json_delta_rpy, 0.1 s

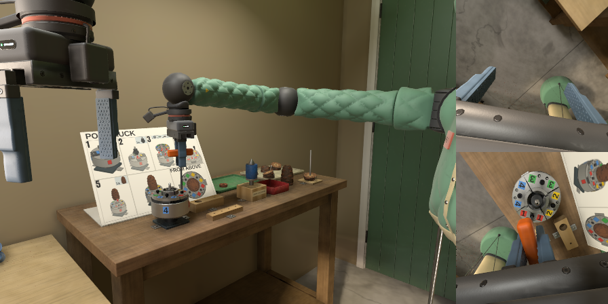R 839 33 183, 0 0 -100, 69 -72 0, 15. L 705 567 294, 0 0 -100, 0 -100 0, 110. Base. Camera 447 827 350, 30 -94 -16, -95 -30 -1

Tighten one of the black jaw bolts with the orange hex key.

{"right": {"position": {"x": 0.3, "y": 0.1, "z": -2.6}, "rotation": {"roll": 0.1, "pitch": -0.2, "yaw": -2.5}, "grip": 0.00}}
